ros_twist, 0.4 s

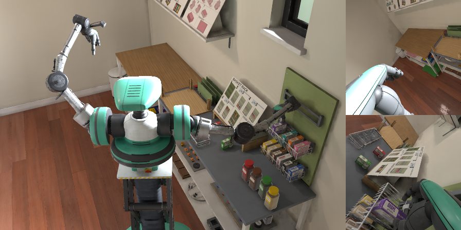R 249 -774 369, 9 -20 -98, 92 40 0, 27, tips 15 18 124, 15 76 125, 6 44 74, -10 40 66, -22 40 59. L 394 267 793, 0 0 -100, -100 0 0, 96, tips 15 12 123, 21 -106 124, 4 -106 125, -13 -107 122, -28 -104 102. Base. Camera -1250 -210 1543, 80 3 -60, 1 -100 -4

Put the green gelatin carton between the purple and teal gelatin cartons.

right_twist: {linear: {x: -0.024, y: 0.118, z: 0.004}, angular: {x: 0.04, y: 0.01, z: -0.35}}
right_gripper: {position: 0.027}
right_thumb: {thumb_x: 0.000, thumb_y: 0.000, thumb_z: 0.000}
right_index: {index_x: 0.000, index_y: 0.000, index_z: 0.000}
right_middle: {middle_x: 0.000, middle_y: 0.000, middle_z: 0.000}
right_ring: {ring_x: 0.000, ring_y: 0.000, ring_z: 0.000}
right_little: {little_x: 0.002, little_y: -0.002, little_z: 0.001}
left_twist: {linear: {x: 0.000, y: 0.000, z: 0.000}, angular: {x: 0.00, y: 0.00, z: 0.00}}
left_gripper: {position: 0.096}
left_thumb: {thumb_x: 0.000, thumb_y: 0.000, thumb_z: 0.000}
left_index: {index_x: 0.000, index_y: 0.000, index_z: 0.000}
left_middle: {middle_x: 0.000, middle_y: 0.000, middle_z: 0.000}
left_ring: {ring_x: 0.000, ring_y: 0.000, ring_z: 0.000}
left_little: {little_x: 0.000, little_y: 0.000, little_z: 0.000}
cmd_vel: {linear: {x: 0.000, y: 0.000}, angular: {z: 0.000}}
